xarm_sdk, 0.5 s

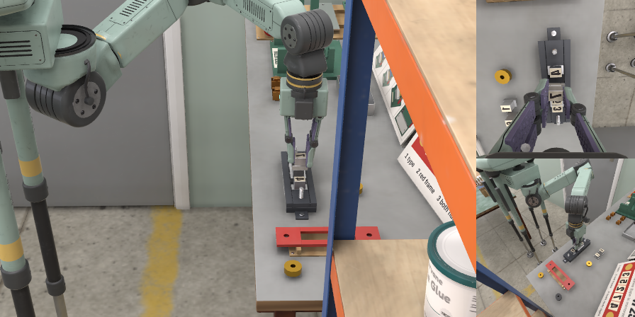R 654 -86 863, 0 1 -100, -99 15 0, 20. Camera 421 -1228 1601, 8 84 -54, 99 -10 -1
arm.set_servo_cartesian([654.1, -86.4, 863.1, 179.8, 0.5, -98.8])
arm.set_gripper_position(141)

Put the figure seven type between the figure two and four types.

arm.set_servo_cartesian([653.6, -89.8, 859.0, 180.0, 0.0, -95.7])
arm.set_gripper_position(73)
